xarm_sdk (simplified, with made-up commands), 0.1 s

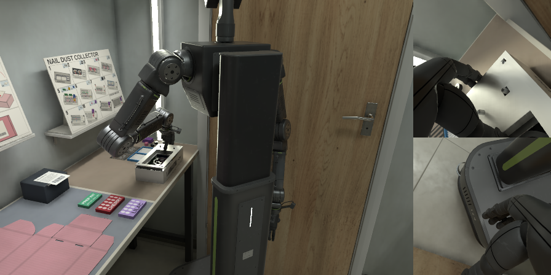R 0 -291 474, 29 -49 -82, -41 71 -57, 81, tips 13 -10 103, 18 89 104, 3 90 105, -11 90 102, -24 88 86. L 372 94 828, 8 15 -99, -74 67 5, 72, tips 13 1 105, 20 -84 105, 5 -84 105, -8 -35 48, -18 -35 43. Base. Camera -882 588 1400, 81 -46 -36, -48 -88 2
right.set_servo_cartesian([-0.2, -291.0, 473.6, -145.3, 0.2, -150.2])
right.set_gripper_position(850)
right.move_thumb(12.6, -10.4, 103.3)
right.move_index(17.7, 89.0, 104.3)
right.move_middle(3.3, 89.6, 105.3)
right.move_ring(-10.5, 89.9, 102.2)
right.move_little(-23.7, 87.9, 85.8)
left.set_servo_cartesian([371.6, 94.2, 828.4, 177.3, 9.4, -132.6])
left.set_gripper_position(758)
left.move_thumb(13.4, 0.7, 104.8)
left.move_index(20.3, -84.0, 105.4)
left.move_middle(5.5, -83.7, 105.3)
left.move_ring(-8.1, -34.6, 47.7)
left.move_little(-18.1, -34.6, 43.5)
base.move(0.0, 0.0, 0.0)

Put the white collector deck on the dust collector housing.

right.set_servo_cartesian([-0.3, -290.9, 473.6, -145.3, 0.1, -150.2])
right.move_thumb(12.5, -10.3, 103.3)
left.set_servo_cartesian([371.5, 94.8, 826.5, 177.6, 9.6, -132.1])
left.set_gripper_position(600)
left.move_thumb(14.0, -22.2, 104.4)
left.move_index(18.9, -72.1, 107.2)
left.move_middle(5.2, -72.0, 105.2)
left.move_ring(-8.2, -34.7, 47.5)
left.move_little(-17.9, -34.6, 43.5)
